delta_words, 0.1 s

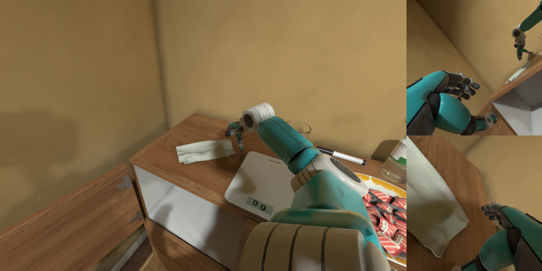R 104 332 479, -2 99 11, -27 -11 96, 63, tips 10 -21 73, 14 84 73, 2 84 74, -8 84 71, -19 80 58. L -201 319 36, 34 56 76, -3 81 -59, 34, tips 10 -9 82, 14 -53 83, 2 -53 83, -8 -54 80, -18 -55 72. Head -60 33. Camera 1179, 0 55 84, 100 0 0

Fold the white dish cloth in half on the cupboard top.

R right 1 down 1 tipaway 0t500501501i500496503m500496503r500497502l501497503 L right 0 open 1t500500500i500500500m500500500r500500500l500500500
